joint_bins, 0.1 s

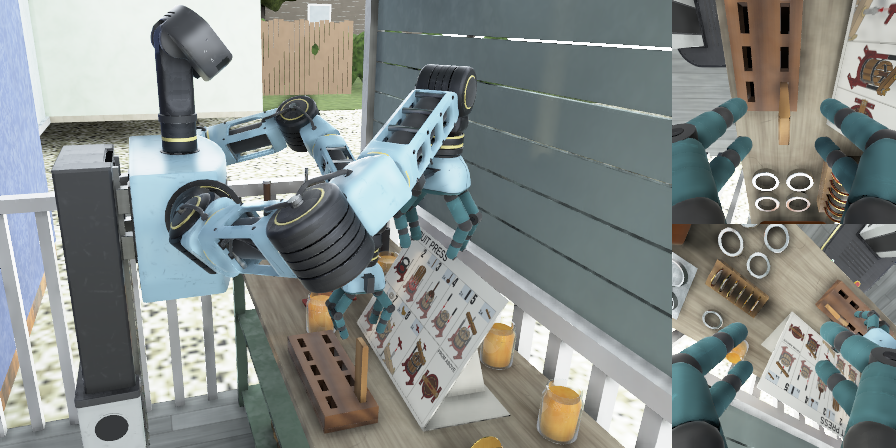R joints 134 71 -102 107 -67 114 91, 388 -333 434, 0 0 -100, -62 79 0, 57, tips 19 -37 131, 19 37 132, -19 36 131, -19 -36 131. L joints 112 -16 -115 83 -62 65 86, 353 -142 191, 0 1 -100, 100 -2 0, 57, tips 19 37 131, 19 -37 131, -19 -36 131, -19 36 131. Torso joints 757. Base. Camera -13 -1027 742, 31 89 -34, 94 -33 2

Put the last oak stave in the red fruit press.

128 128 128 128 128 128 128 130 128 128 128 128 128 128 128 128 128 128 128 128 121 129 129 128 121 129 131 129 128 128 128 128 128 128 128 128 128 128 128 128 128 128 128 128
